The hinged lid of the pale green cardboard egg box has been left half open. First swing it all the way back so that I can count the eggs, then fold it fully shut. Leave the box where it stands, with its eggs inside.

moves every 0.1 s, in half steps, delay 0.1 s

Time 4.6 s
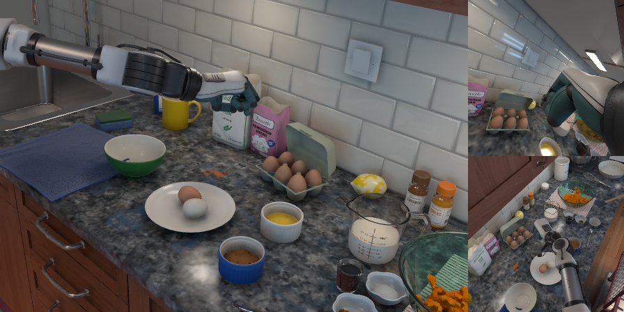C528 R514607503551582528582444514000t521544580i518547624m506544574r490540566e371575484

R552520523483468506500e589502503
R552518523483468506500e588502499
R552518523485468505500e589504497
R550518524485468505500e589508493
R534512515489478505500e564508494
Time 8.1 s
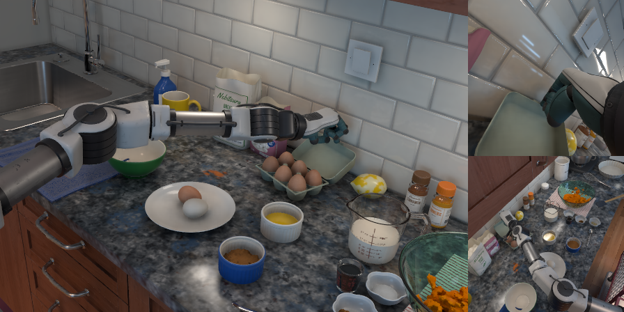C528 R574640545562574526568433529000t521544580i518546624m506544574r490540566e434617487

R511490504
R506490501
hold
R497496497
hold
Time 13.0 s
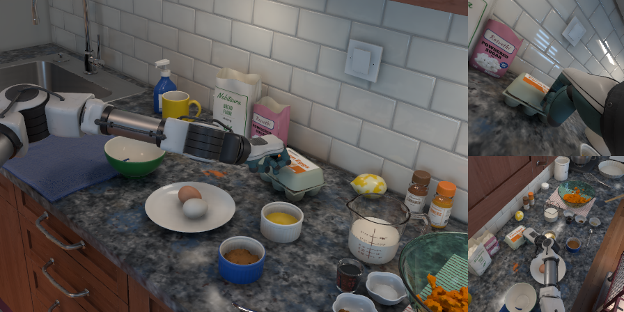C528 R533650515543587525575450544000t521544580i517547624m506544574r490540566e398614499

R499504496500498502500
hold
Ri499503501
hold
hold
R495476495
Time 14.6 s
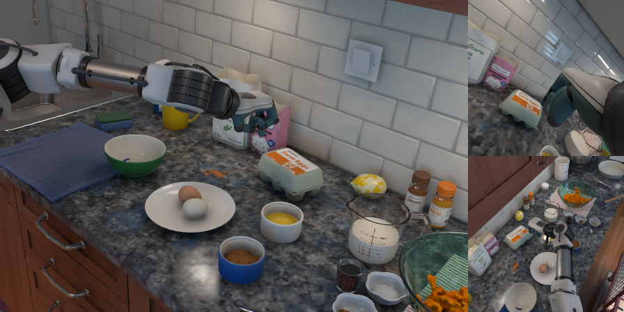C528 R521619506535590526572456554000t521544580i517547624m506544574r490540566e392587491

R497484495500498500500
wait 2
R499498496
hold
Rt500500502i499504501
Rt499499516i499516504m500501512r500499505
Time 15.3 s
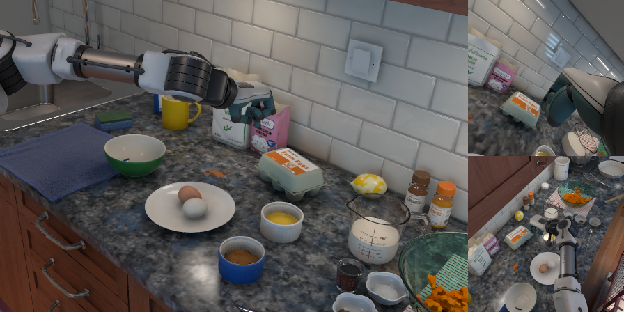C528 R519614504533591526571458556000t521544580i517547624m506544574r490540566e391584490

Rt497483537i499537504m499511532r499502526
Rt495455541i501545502m498541547r498529551
Rt495449527i503540498m498555539r498557549
Rt497461508m499545518r499558529
Rt499481498i503515496m500524502r499542505
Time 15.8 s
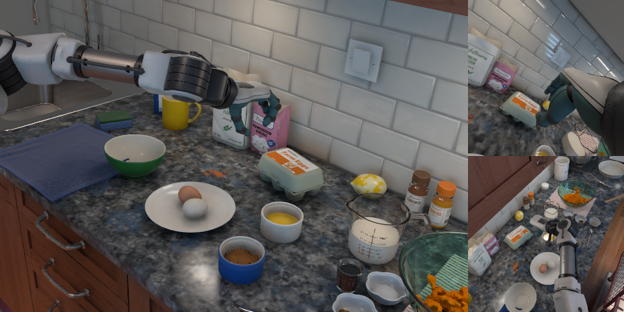C528 R519614504533591526571458556061t516508625i518590628m504577623r488563617e391584490

Rt500492498m500513499r500516498
Rr500509498
hold
Rr500503500
hold
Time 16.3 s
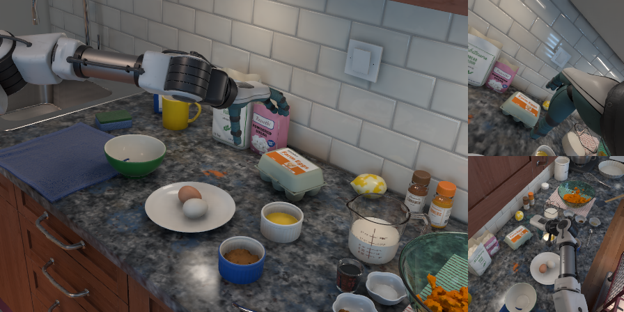C528 R519614504533591526571458556096t515488623i520601626m504606625r488606621e391584490

hold
hold
hold
hold
hold
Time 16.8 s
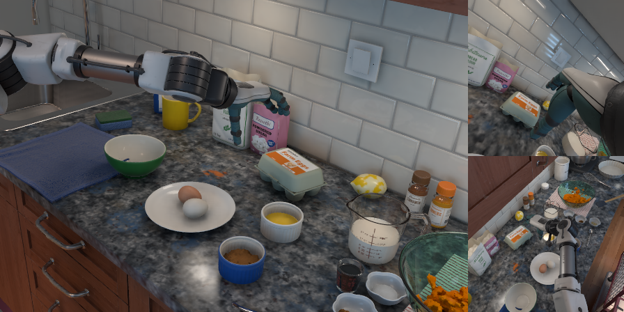C528 R519614504533591526571458556096t515488623i520601626m504606625r488607622e391584490

hold
hold
hold
hold
hold
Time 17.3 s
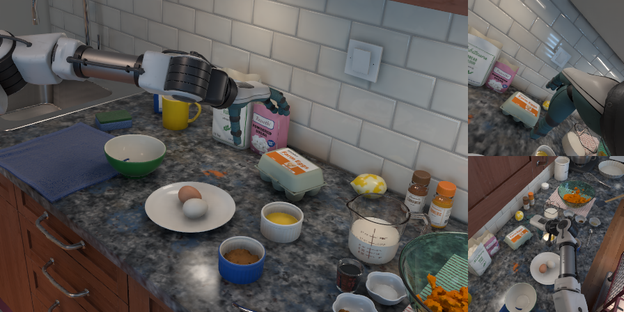C528 R519614504533591526571458556096t515488623i520601626m504606625r488607622e391584490

done
